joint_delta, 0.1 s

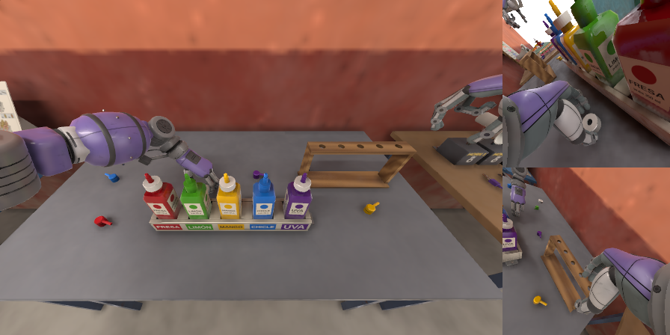R joints 138 83 -91 88 106 -75 -24, 489 -442 288, 0 0 -100, 87 49 0, 46, tips 15 16 124, 24 77 125, 6 77 125, -10 40 66. L joints 112 38 -107 66 134 -65 -93, 540 166 29, 0 0 -100, 26 97 0, 46, tips 15 -16 125, 24 -77 125, 6 -77 125, -10 -40 66. Torso joints 405. Base. Head 0 45. Camera 177 0 487, 71 0 -71, 0 -100 0

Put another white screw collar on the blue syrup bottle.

R500500500500500500500499t500500500i500500500r500500500 L488494496488503508487489t500494500i500504500m501505500r500500500 B500500500
